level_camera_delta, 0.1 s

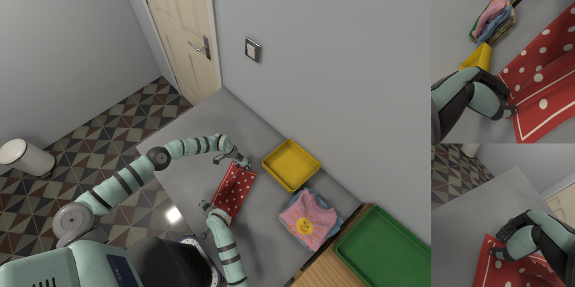R -145 969 171, -1 100 0, -60 0 80, 19, tips 13 22 105, 18 54 105, 3 54 105. L 29 968 375, 5 100 -2, -91 6 42, 23, tips 13 -19 105, 18 -54 106, 3 -54 106. Base. Camera 983, -10 88 47, 99 11 0

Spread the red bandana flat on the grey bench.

R500502500500500500508t500494500i500503500m500503500 L498501502500500500507t500503500i500496500m500498500
